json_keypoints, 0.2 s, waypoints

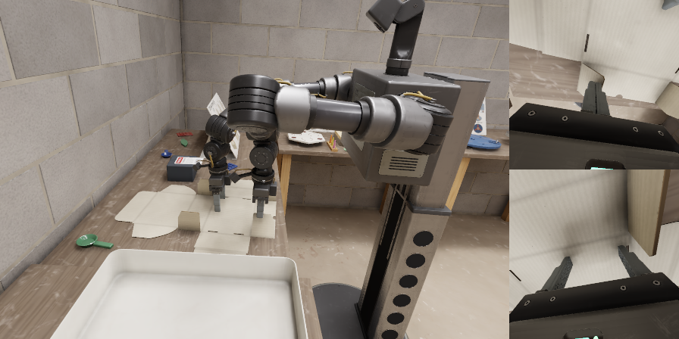R 565 -26 15, -6 0 -100, -2 -100 0, 85. L 411 120 72, 0 -5 -100, -2 -100 5, 0. Base. Camera 398 924 581, 4 -91 -41, -100 -7 5
{"right": {"points": [571.5, -26.1, 135.0, 565.8, 26.3, 15.1, 563.9, -78.5, 15.2]}, "left": {"points": [410.8, 126.2, 191.7, 410.7, 109.7, 72.4, 411.1, 129.7, 71.3]}, "base": [0.0, 0.0, 0.000]}

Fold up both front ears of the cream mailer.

{"right": {"points": [571.8, -25.0, 122.7, 564.8, 27.7, 3.0, 562.2, -77.3, 3.0]}, "left": {"points": [386.4, 109.7, 216.8, 392.0, 79.0, 97.1, 382.6, 138.2, 96.5]}, "base": [0.0, 0.0, -0.001]}
